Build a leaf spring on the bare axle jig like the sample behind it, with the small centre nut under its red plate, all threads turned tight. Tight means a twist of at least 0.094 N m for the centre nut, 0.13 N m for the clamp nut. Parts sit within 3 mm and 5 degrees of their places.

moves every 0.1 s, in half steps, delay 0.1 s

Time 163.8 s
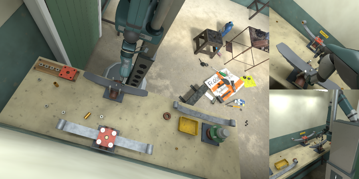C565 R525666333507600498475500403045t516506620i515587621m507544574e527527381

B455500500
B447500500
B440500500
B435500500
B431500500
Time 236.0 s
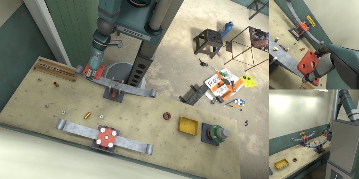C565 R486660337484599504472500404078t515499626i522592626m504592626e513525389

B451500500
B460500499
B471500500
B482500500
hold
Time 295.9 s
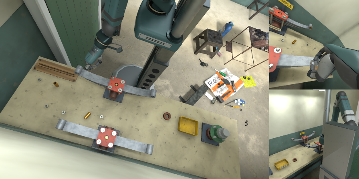C565 R484669347500600500428500430009t518530607i518562608m507545563e519531387

R611540470500474500500
R586532476500480498500
R558520483500486498500
R530508489
Rt500502498i501496498
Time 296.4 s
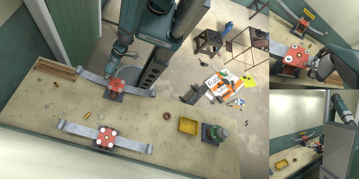C565 R505677341500600500442500418009t518530607i518562608m507545563e524536376

Rt500501498i501497498m500499502
hold
Rt500501499m500499503
R500500500
hold
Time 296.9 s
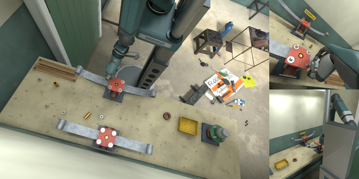C565 R506677341500600500442500418009t518530606i518562608m506544566e525536375

hold
R508508498496498502500
R514516494494496504500
R512518494
R504516498
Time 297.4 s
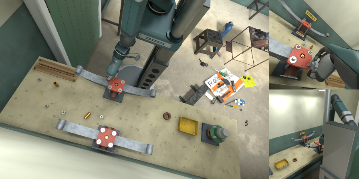C565 R507679340499600498444497417009t518530607i518562608m506544566e525538373

R500512500
R500510500
R502510500
R500512500
R500516500
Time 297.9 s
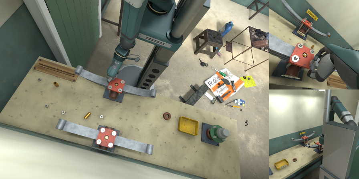C565 R508682340499600498444497417009t518530607i518562607m506544566e523542370

R500518500
hold
hold
Ri500497499
hold
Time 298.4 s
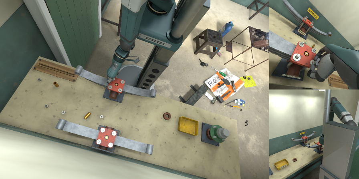C565 R507685340499600497444497417008t518530607i518562607m506544566e522545368

hold
Ri501498499
Rt499500500i501500500
Rt500498500i500502500
Rt500495500i499505500
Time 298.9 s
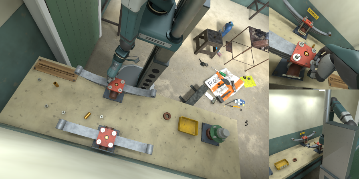C565 R507685340499600497444497417009t517530607i519562608m506544566e522545368

Ri499506500m500500502
Rm500499505
Rm500500505
Rm500500505
Rt499500500
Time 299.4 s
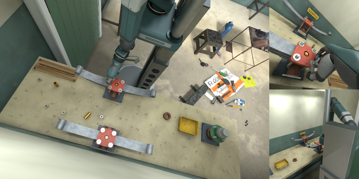C565 R507685340499600498444497417016t518525607i518568608m506544571e522545368

hold
R500494500m500500501
R500482500
R500472502
R500468502
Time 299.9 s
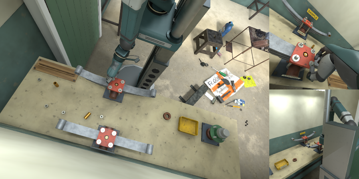C565 R507682340499600498444497417016t517525607i518568608m506544574e523543369

R500476500
R500488500
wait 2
Ri499501500
Rt501498504i499504506
Rt501488513i497515515
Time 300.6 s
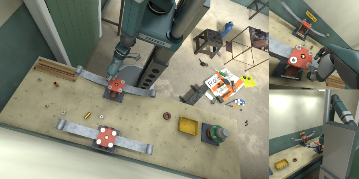C565 R507678340499600498444497417016t517525607i517569608m506544574e525539372

Rt500475517i498528516
Rt499470512i500530508
Rt499477503
Rt498488499
Rt498494499
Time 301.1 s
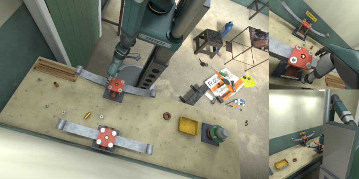C565 R507678340499600498444497417065t517494624i515604624m506544574e525539372

hold
hold
R498492486500498500500t500510501i499495501
R491484470500496500500t500517502i499489502
R485474446500494500500t500516501i500485501
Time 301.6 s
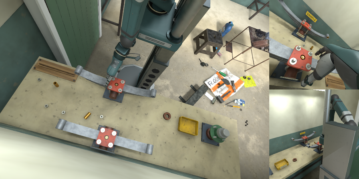C565 R507677338499600498444497417064t515494624i515602625m506544574e525538373

R479466426502494500500t500512500i500487500
R474464408502494498500t500511500i500490500
R472472402502494498500t500513500i500489500
R472492400500494500500t500513500i500488500
R472516402500494500500t500510500i500489500
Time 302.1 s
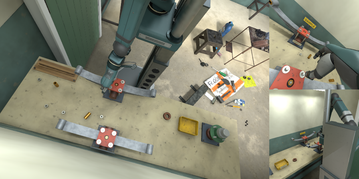C565 R501670317500600499449499414032t515516625i515581626m506544574e529535373

R477548416500496500500t500498500i500499500
R481574432500496500500t501502499i501494499m500500499
R485590444t500503500i500494500m500500501
R487594450t500504500i500495500m500500501
R489594454498498500500t499500500i499500500
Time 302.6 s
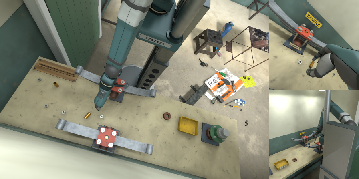C565 R495686298500600500452500412020t515522624i515570625m507543574e525552361

R489588458t500504499i500496499m500500499
R491568468t500499500i500499500m499500500
R494544480500500500500t500503500i500496500m500500499
R496520492t501507499i501493499m500500497
Rt500499500i500501500m500500501
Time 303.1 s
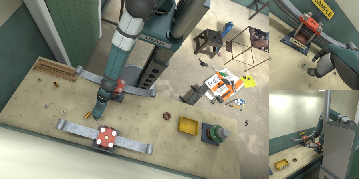C565 R493703289501600500453501412016t515525624i515567625m506543574e522572353

Rt500499500
Rm500500502
hold
hold
R506512498500498500500
R512526494
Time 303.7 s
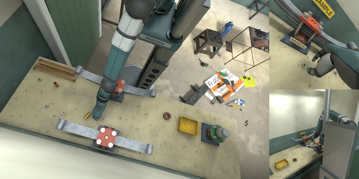C565 R493703289500600500453500412016t515525624i515569625m506543575e522573353

R514534494500496500500
R512532494t500504500i500496500
R508526498
R504522500i500496500
R500512500t500503500i500496500
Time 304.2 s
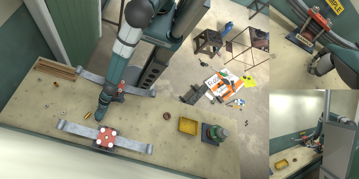C565 R496711288500600500455500411011t515529624i515566625m506543574e523579351

Ri500496500
Rt500503500i500496500
Ri500495500
Rt500499500i500498500
Rt500503499i501496498m500500499
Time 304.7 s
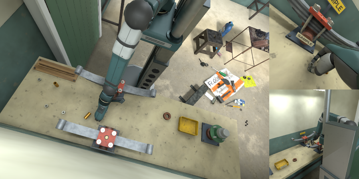C565 R495712288500600500455500411006t516531624i515561626m506543574e523581351

Rt500506499i501494498m500500497
R500492500
R500480502t500506499m500500497
R504456506t500507498i501494498m500500497
R508430512m500500497
